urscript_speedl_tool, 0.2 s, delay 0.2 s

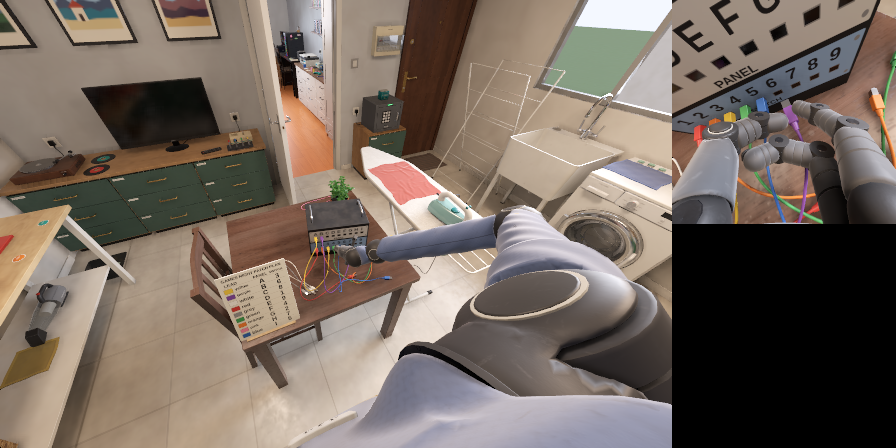R 46 915 762, -10 71 70, 93 31 -18, 0, tips 0 -6 166, 15 19 178, -15 -25 119. Base. Camera 1737, 0 69 72, 100 0 0

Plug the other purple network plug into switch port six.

speedl(in_tool([0.004, -0.005, 0.003, 0.00, 0.00, 0.00]), a=5)
rq_move(255)
set_thumb([0.000, 0.000, 0.000])
set_index([0.000, 0.000, 0.000])
set_middle([0.000, 0.000, 0.000])
set_base([0.000, 0.000, 0.00])
